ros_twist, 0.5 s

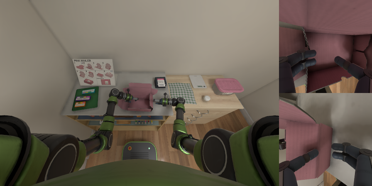R 529 -151 924, 32 68 -66, 12 -72 -68, 30, tips 0 -25 129, 12 23 131, -12 23 130. L 538 60 926, 19 -37 -91, -13 -93 35, 42, tips 0 30 129, 12 -29 131, -12 -29 131. Base. Head 0 57. Camera 99 -2 1753, 54 0 -84, 0 -100 0

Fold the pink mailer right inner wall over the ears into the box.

right_twist: {linear: {x: 0.009, y: 0.074, z: -0.012}, angular: {x: -0.42, y: -0.14, z: -0.05}}
right_gripper: {position: 0.042}
right_thumb: {thumb_x: 0.000, thumb_y: -0.009, thumb_z: 0.000}
right_index: {index_x: 0.000, index_y: 0.005, index_z: 0.000}
right_middle: {middle_x: 0.000, middle_y: 0.005, middle_z: 0.000}
left_twist: {linear: {x: 0.000, y: -0.001, z: 0.000}, angular: {x: 0.00, y: 0.00, z: 0.00}}
left_gripper: {position: 0.049}
left_thumb: {thumb_x: 0.000, thumb_y: 0.000, thumb_z: 0.000}
left_index: {index_x: 0.000, index_y: 0.003, index_z: -0.001}
left_middle: {middle_x: 0.000, middle_y: 0.000, middle_z: 0.000}
cmd_vel: {linear: {x: 0.000, y: 0.000}, angular: {z: 0.000}}
head: {pan: 0.00, tilt: 0.00}
